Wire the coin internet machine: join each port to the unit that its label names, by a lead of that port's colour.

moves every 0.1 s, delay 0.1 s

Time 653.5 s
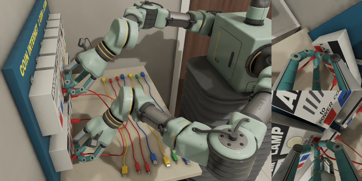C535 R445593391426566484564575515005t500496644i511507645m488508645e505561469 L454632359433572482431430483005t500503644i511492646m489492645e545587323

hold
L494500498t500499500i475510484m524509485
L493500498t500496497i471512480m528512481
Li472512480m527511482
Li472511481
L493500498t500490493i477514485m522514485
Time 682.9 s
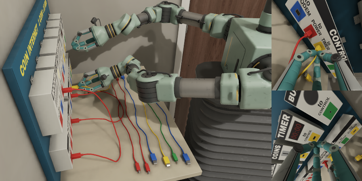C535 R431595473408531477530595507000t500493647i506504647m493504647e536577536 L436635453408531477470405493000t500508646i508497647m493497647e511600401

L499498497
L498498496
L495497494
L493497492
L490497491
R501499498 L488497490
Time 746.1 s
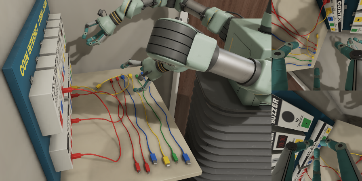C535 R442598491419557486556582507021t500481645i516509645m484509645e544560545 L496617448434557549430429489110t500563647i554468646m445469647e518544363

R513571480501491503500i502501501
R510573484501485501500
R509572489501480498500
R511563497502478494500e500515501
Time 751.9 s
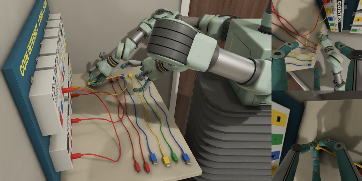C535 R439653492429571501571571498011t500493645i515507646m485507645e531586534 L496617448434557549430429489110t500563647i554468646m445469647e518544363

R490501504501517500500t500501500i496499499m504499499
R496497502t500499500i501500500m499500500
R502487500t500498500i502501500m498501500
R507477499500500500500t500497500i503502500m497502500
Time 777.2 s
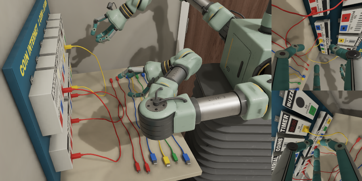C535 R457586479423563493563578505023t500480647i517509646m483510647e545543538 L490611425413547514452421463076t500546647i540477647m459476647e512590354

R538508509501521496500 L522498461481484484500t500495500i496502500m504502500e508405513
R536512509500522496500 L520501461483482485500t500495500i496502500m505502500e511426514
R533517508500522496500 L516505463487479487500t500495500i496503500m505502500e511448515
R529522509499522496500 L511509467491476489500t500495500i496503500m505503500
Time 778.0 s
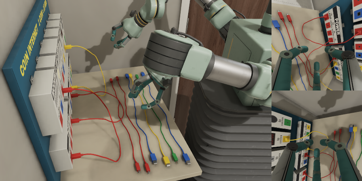C535 R476597486433570524566571476023t500480647i517509646m483510647e546532531 L499616404432566469447425460053t500533647i530483647m470482647e516550363

R510537514498521496500e478519491 L499514467504473492500t500495500i496503500m505503500
R506538513498521496500e477520489 L499514466505474492500t500495500i496503500m505503500
R503539512498521497500e475524488 L499514467506474492500t500495500i496503500m505503500
R500538510498521497500e474526487 L499515467506474493500t500495500i495502500m505503500
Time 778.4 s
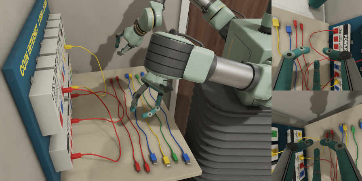C535 R479609491443574536562568460023t500480647i517509646m483510647e541536528 L498621394448572454454431443040t500527647i525486647m476486647e516550359

R500538508498521498500e474525484 L499515469506474494500t500496500i495502500m505503500
R499538505499522498500e473526481 L498516471505473495500t500495500i495502500m505503500
R499538501499522499500e473523476 L497516475503473496500i496503500
R499537498500522500500e472527473 L497517478500472497500t500497499i496503498m504503498
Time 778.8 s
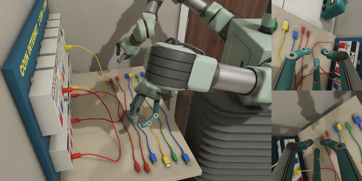C535 R478621494454576546553565446023t500480647i517509646m483510647e534543524 L498626385466578447468438429028t500521647i520488647m481489647e516552352

R498536493501521501500e471529470 L496517483498473498500t500492497i490506496m511507495
R497535490502521501500e471529465 L495518487496473498500t500499500i499501500m500501500
R494532487503520502500e472527459 L494518491494473499500t500502501m498498501
R490530485504519502500e474530459 L494518492493474499500m495497502
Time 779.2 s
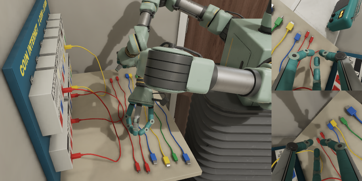C535 R478632493465575556540566436023t500480647i517509646m483510647e526550516 L497631380485578439487437423016t500516646i514492645m487493645e516554352

R487527485504518502500e476535461 L494518493493474499500
R484525487504516502500 L494518493494476498500
R481523491504514502500 L495522493495478498500
R478521495503511501500 L496526493496481498500
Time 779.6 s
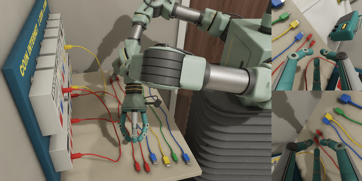C535 R474640489475572565526569433023t500480647i517509646m483510647e518559504 L496637377504573432506432427022t500519647i517491646m483491646e514558359

R479518498502507501500 L498529493497485498500
R483515501 L498527494499489499500
R489510502 L500520496
L501511498500497500500
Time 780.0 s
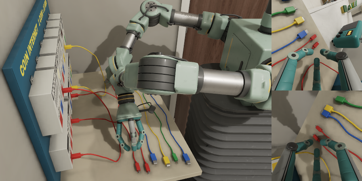C535 R468646488480571568520571432023t500480647i517509646m483510647e515566497 L495645375516571431516429431022t500519647i517491646m483490646e512564363

hold
hold
hold
hold
hold
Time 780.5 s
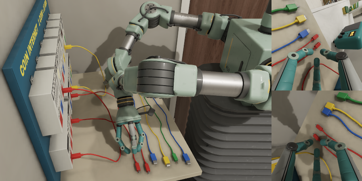C535 R466647489480570568520571432023t500480647i517509646m483510647e515568496 L495647375517571431517429431022t500519647i517491646m483490646e512567363

hold
R501498500 L502499501
hold
hold
L502498500
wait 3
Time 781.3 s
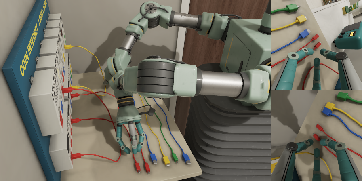C535 R466647489480571568520571432023t500480647i517509646m483510647e515568497 L495647375517571431517429431022t500519647i517491646m483490646e512567363

R499504507500502500500e500514505 L504504492e499510491
R497510514500503500500e500524511 L507510484
R496516521500504500500 L509516477
R495517522 L509517475
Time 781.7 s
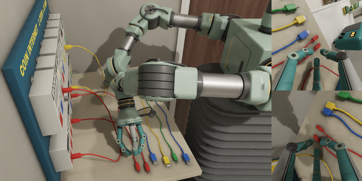C535 R466649491481571568519571432023t500480647i517509646m483510647e515570498 L496649373517571431517429431022t500519647i517491646m483490646e512568361

R496515519500502500500 L508515478
R498511515 L507511483
hold
Rt500505500i497498500m504498500 L503503495t500496500i497501500m503502500
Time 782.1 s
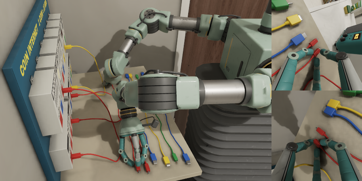C535 R464654496483571569518571432023t500480647i517509646m483510646e515576502 L498654367517571432517429431022t500519647i517491646m483490646e512572354

R501503502i496498500m504498500 L502503498t500495500i496502500
R501504501t500506499m504498500 L501505499t500495500m504502500
R501504500t500506499i496498500m504498500 Lt500495500i496501500m504501500
R501503500t500505500i501502501m499502501 Lt500495500i499499501m501499501
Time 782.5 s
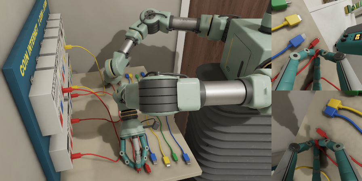C535 R464655497483571569517571432013t500486646i514506646m487506646e515577502 L498655366517571432517429431013t500514647i514494646m486494646e512572353

Rt500504500 Lt500495500i501497501m499497501
Rt500504500 Lt500495500
Rt500501499i497501499m503501499 Lt500498499i497499500m503499500
Rt500506496i491497496m509497496 Lt500494497i491502497m508502497
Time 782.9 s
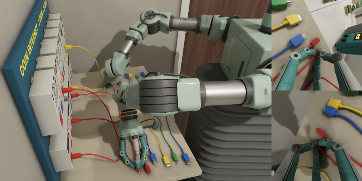C535 R464655497483570569517571432010t500491647i514505646m487505646e515578502 L498655366517571432517429431009t500510647i514495646m487495646e512573354

Rt500511494i485494492m515493492
Rt500512493i483493491m517493491 Li491502496m509502496
Rt500511494 Lt500493496i490503496m509503496
Lt500492496i489503495m510503495
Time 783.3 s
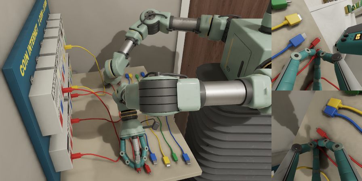C535 R464655497483570569517571432006t500492645i512504645m489504645e515578502 L498655366517571431517429431007t500509647i513496646m488496646e512573354

Li488504495m511504495
Lt500491495i487504494m512504494
Lt500490495i486505493m513505493
R502499499 L502499500t500489494i485505492m514506492
R506490496500498500500 L504489504500503500500i484506492m515506492
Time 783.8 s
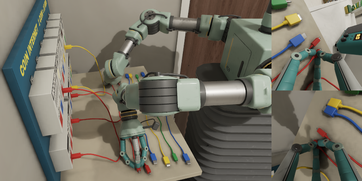C535 R464655497483570569517571432006t500492645i512504645m489504645e515578502 L498655366517571431517429431006t500509646i512496646m488496645e512573354

R512477493500496500500 L507476509500507500500t500488493i484506491m516506491
R521463491500490500500 L512466512499513500500
R528452490501484501500 L517462512499519500500
R533452485501479501500 L519467511498523500500
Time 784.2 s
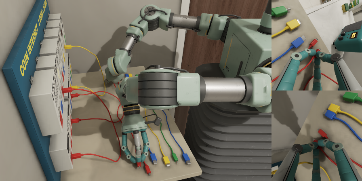C535 R467649495479570568521571433004t500495644i512504645m489504645e516573504 L500649368512571430512429431004t500505644i512496646m488496645e512568355

R533455479502476501500 L519474511498526500500e503480505
R529459471502475501500 L515480511498527500500e502487506
R524460466502474501500 L512483512499527500500e501492505
R520459461502474501500 L509484511499527500500
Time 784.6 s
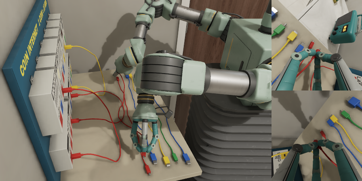C535 R476636489462569562536572441004t500495644i512504645m489504645e520561509 L504641372493569428494428431004t500505644i512496646m488496645e513560356

R517458459502474501500 L507483511499527500500
R516458457501474501500 L505483511498527501500
R515458455501474501500 L503484510498527501500
R513457454501474501500e506481494 L501484510499528501500
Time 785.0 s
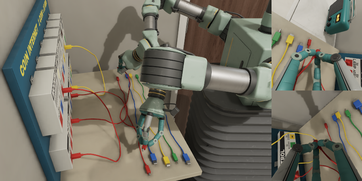C535 R480624477446567550549574454004t500495644i512504645m489504645e522551508 L506637375473568432475427436004t500505644i512496646m488496645e514557358

R510457453501474501500e505484494 L500485511499528500500
R505457451501475501500e504487494 L498485512500527500500
R501457450501475502500e502491494 L496486513500527500500
R496458448501474502500 L493486515501527500500
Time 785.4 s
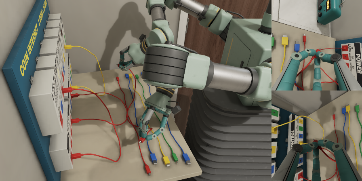C535 R482611462434567535559575469004t500495644i512504645m489504645e524545506 L505632379455568442458426447004t500505644i512496646m488496645e515555357

R491458447501474502500 L490488515501528499500e501517473
R486459446501474502500 L486490514501528500500e501526465
R482460445500474502500 L480493511500528500500
R477462444500474502500 L469496505500527501500e507546447
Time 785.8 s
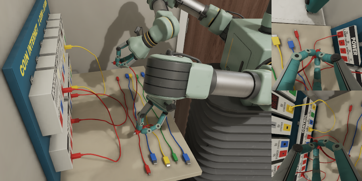C535 R479599446426565517564576486004t500495644i512504645m489504645e524543504 L501629384441569458444427460004t500505644i512496646m488496645e515558351

R473465443500474502500 L458497499499526502500e512557437
R467472444500475503500 L445499490499522504500e519567433
R462480445500476503500 L437501482498518505500e524569438
R458492452499479502500 L433504477498513506500e525565450
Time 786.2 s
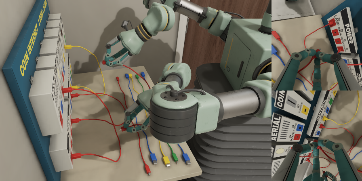C535 R471589428423564497564577503004t500495644i512504645m489504645e521548500 L488629385431568474437426476004t500505644i512496646m488496645e518572335

R455502460499482502500 L434507475498509506500e523553462
R455509472499488502500 L440508477498507505500e518540476
R458513481500492502500 L448509481499505504500
R464512488500496501500 L457507486
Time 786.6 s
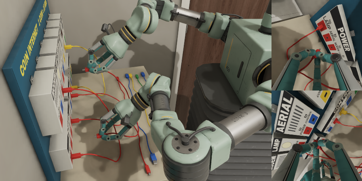C535 R457590415424563483561578514004t500495644i512504645m489504645e516558495 L468631377426564480438423483004t500505644i512496646m488496645e524588322

R471509492 L466505491500502502500
R481505496 L478502495
L488500498
hold
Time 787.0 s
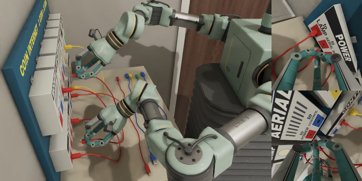C535 R448593412424563482561578515004t500495644i512504645m489504645e514564490 L458633374424563481439422485004t500505644i512496646m488496645e526593319

hold
hold
hold
hold
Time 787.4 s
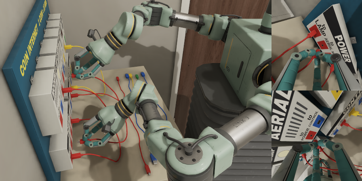C535 R448593412424562481561578515004t500495644i512504645m489504645e514565490 L457633374424562481440422485004t500505644i512496646m488496645e526593319

R501499501
R502499502 L502498502
hold
R502499502
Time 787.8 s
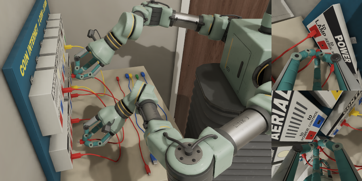C535 R447593412424562481561578515004t500495644i512504645m489504645e514565490 L457633374424562481440422485004t500505644i512496646m488496645e526593319

hold
hold
hold
hold
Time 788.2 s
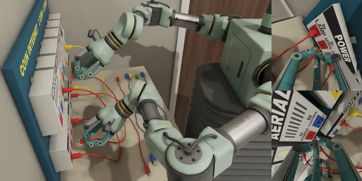C535 R448593413424562481561578515004t500495644i512504645m489504645e514565490 L457633374424562481440422485004t500505644i512496646m488496645e526593320

hold
hold
hold
hold
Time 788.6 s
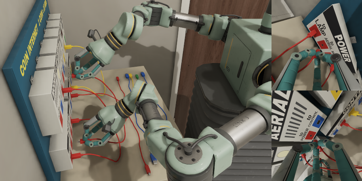C535 R448593413424562481561578515004t500495644i512504645m489504645e514565490 L457633374424562481440422485004t500505644i512496646m488496645e526593320

hold
R497498500501500498500 L497499500500499497500
R494498499501500496500 L494498499500498495500
R491498498501500496500 L491498498500498495500
R491498498501500497500 L490498498
R492498499 L491499499
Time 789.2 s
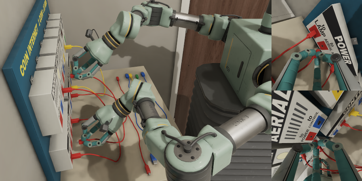C535 R446593412426565482563576516004t500495644i512504645m489504645e514565488 L455633374427565480437424484004t500505644i512496646m488496645e525592321

R493498499 L492498499
R493498499 L494498499
R494499500 L494498499
R494499500 L494498499
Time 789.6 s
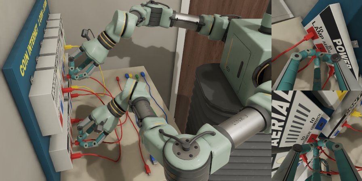C535 R443593412427566483564575516004t500495644i512504645m489504645e514565486 L453633373428566480436425484004t500505644i512496646m488496645e525591321

R494499501 L494499498t500493497m516507491
hold
R496500501
Li483508490
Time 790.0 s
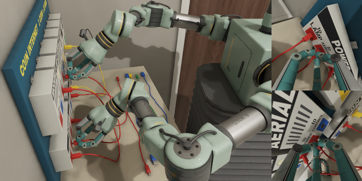C535 R442593411427566482564575516004t500495644i512505645m489505645e514565485 L452633373428566480436425484003t500504644i512495646m488495646e525591321

L497500499
hold
hold
hold
